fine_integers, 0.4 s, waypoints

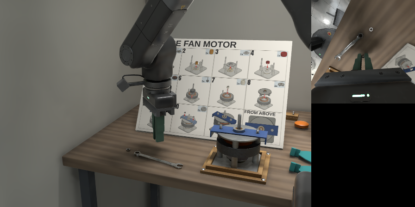R 307 459 44, 0 0 -100, 75 66 0, 9. Base. Camera -423 157 383, 88 37 -30, 38 -92 -2
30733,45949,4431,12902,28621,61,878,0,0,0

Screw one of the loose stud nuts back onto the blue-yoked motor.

30651,35234,10783,5870,30898,27,0,-1,0,0
